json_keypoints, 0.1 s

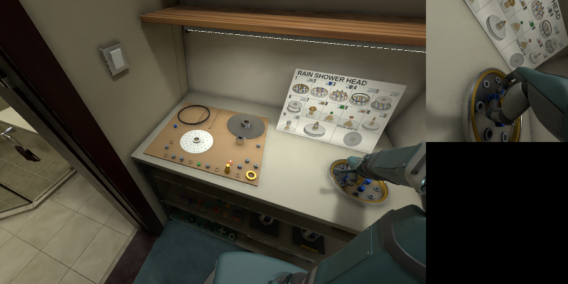R 489 -235 18, -3 -23 -97, 98 -22 2, 10, tips 18 28 106, 18 63 108, 7 44 64. Base. Camera 18 193 581, 68 17 -72, 24 -97 0
{"arm": {"points": [492.8, -207.7, 135.3, 474.5, -231.9, 18.2, 503.9, -238.3, 18.8], "thumb": [18.3, 28.5, 106.4], "index": [18.4, 62.8, 108.1], "middle": [6.5, 44.4, 64.4]}, "base": [0.0, 0.0, 0.000]}

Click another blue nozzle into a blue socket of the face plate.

{"arm": {"points": [492.9, -207.5, 135.2, 473.9, -231.7, 18.2, 504.5, -238.5, 18.8], "thumb": [18.4, 27.5, 106.5], "index": [18.5, 65.4, 108.1], "middle": [6.5, 43.4, 69.4]}}
